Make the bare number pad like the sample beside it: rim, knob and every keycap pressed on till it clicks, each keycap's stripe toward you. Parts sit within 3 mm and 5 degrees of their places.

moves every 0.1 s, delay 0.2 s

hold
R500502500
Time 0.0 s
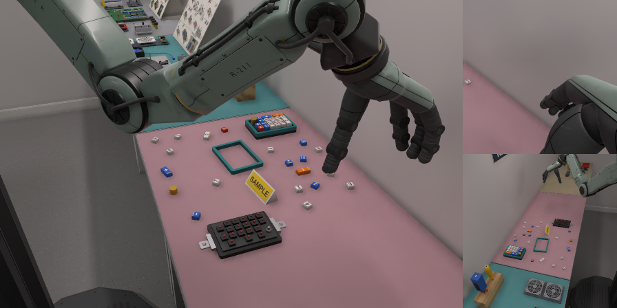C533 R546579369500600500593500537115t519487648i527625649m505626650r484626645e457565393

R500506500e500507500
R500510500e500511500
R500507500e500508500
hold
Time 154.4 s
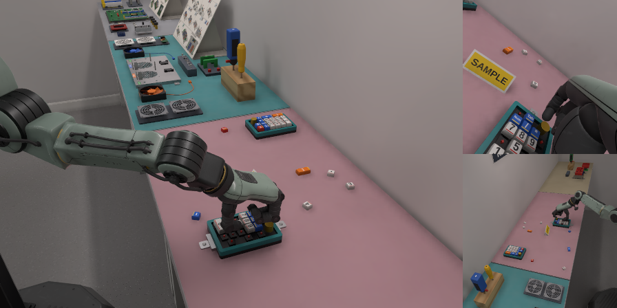C533 R506642400510599504592490538033t520520634i521593635m508552589r487548580e394586411

R515501506
R514502505
R508502503
R503503502
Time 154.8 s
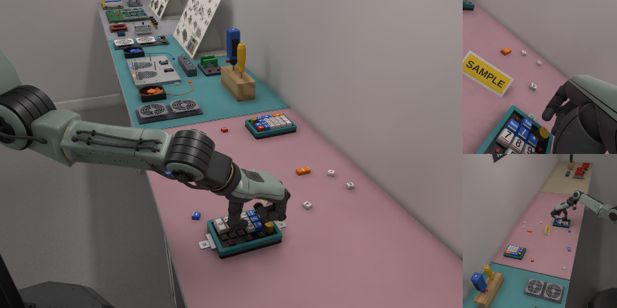C533 R511642402509599504592490538033t520520634i521593635m508552589r487548580e398583411

R501503500
R499502500
hold
R499500500t501499501
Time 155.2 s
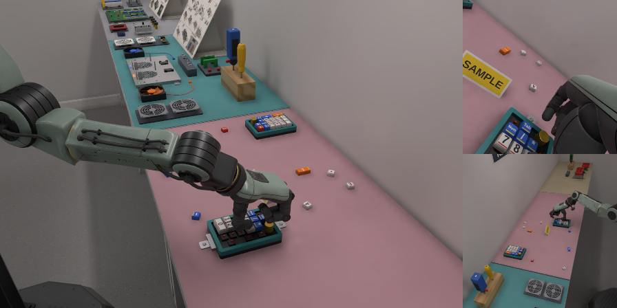C533 R511643402510599504592490538033t520520633i521593635m508552589r487548580e399583411

R499497499
R495496498
R490497496
R487499496
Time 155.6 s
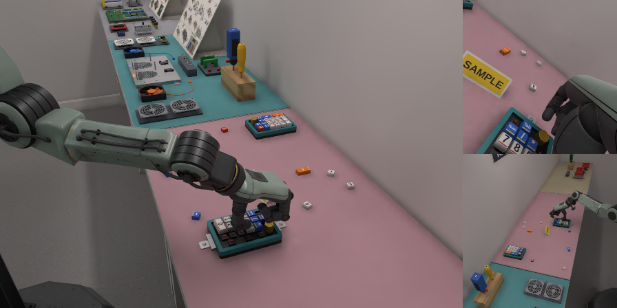C533 R511642402510599504592490538034t521519634i521593635m508552589r487548580e398584411

R489499496
R494499497
hold
hold
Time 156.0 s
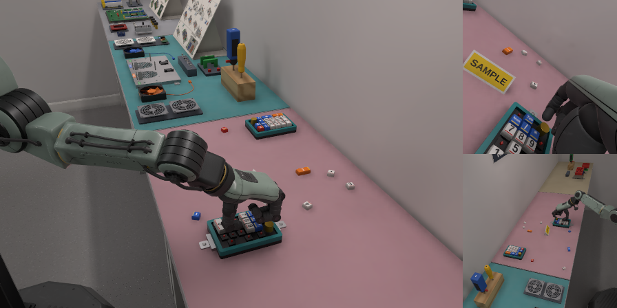C533 R506641400510599504592489538034t521519634i521593635m508552589r487548580e394586411

R500500500
R501500501
R507500505
R512500508
R512502508
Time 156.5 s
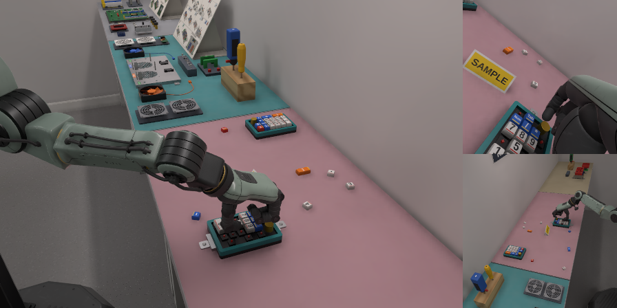C533 R507642401510599504592489538034t521519634i521593635m508552589r487548580e395585411

R509503505
R503504502
R500506500
R499511500
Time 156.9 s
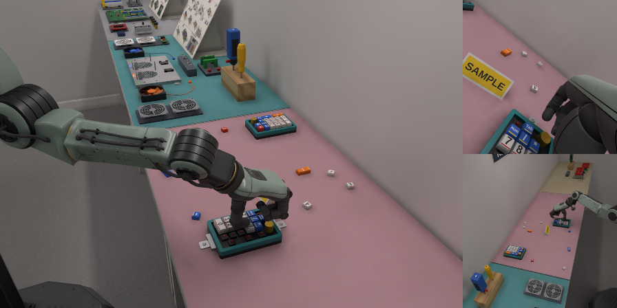C533 R511642403509599504592490538034t521519634i521593635m508552589r487548580e398583411

R500517501
R500516501t500499501
hold
Rt500498503
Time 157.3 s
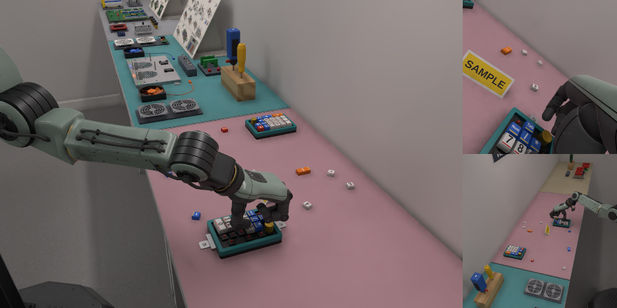C533 R511644403510599504592490538032t521521632i521593635m508552589r487548580e399583411

R501514502t500497504
R501512502t501501499i501498497
R501502501t501505498i501495495
R499492503t502508498i502492496
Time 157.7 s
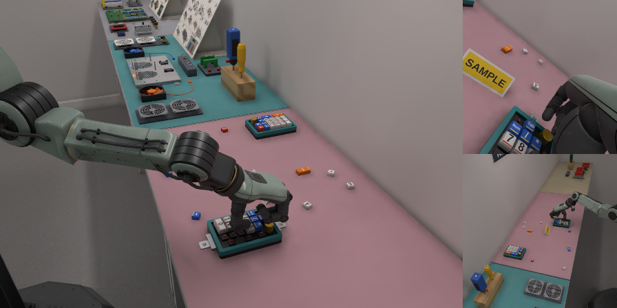C533 R511644403509600503592490538033t521521631i521593635m508552589r487548580e399583411

R492486509500499499500t501511498i501490498
R480486518500498500500t500501500i500500499
R467492529500497500500t500499499i500499499m500500498r500500498
R459498537500497501500t500494500i500497500m499500500r499500500
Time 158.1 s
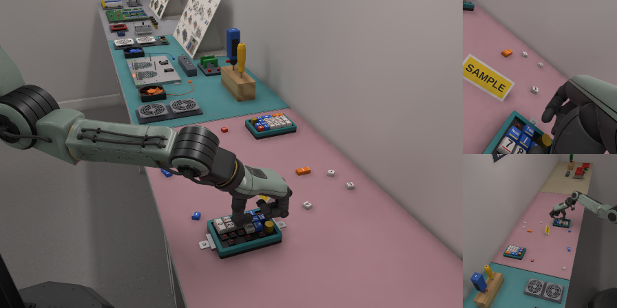C533 R509641406509600503592491539019t522530629i523583631m508552589r487548580e394587414

R455502542499497502500t500500499m500500501r500500501
R453501545499496502500t500504500i500495500r500500501
R451501546500495502500i500498500
R450501546500495502500t500504500
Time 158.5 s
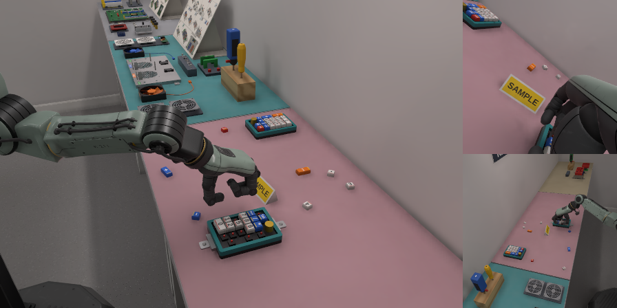C533 R491639423508600502590492543021t522527629i523581631m508552589r486548580e375595423

R450505546500496503500t500503500
R451509544500496503500t500500499i500498499m500500499r500500499
R457513540500496502500t500499500i500499500m499500500r501500500
R464513533500497501500t500499500r500500501
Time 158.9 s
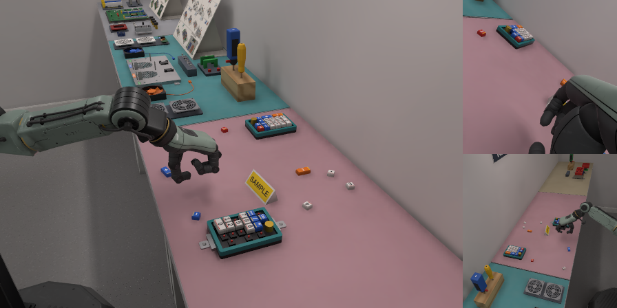C533 R469640444505600502587495549015t522532629i523580631m508552590r486548580e355599428

R473511524500498501500t500502500i500498500m500500499r500500499
R482509516500498501500t500501500i500501500m500501500r499500500
R492505508t500502500i500501500
Rm500500501r500500501
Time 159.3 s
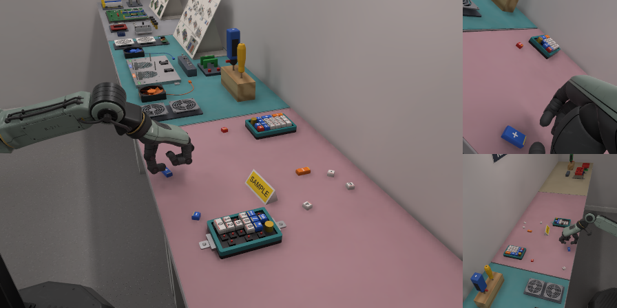C533 R454645457504600501585496552014t522532628i523578630m508552589r487548579e343600428

hold
hold
R498504502t500501500i500498500
R497508504t500504500i500495500
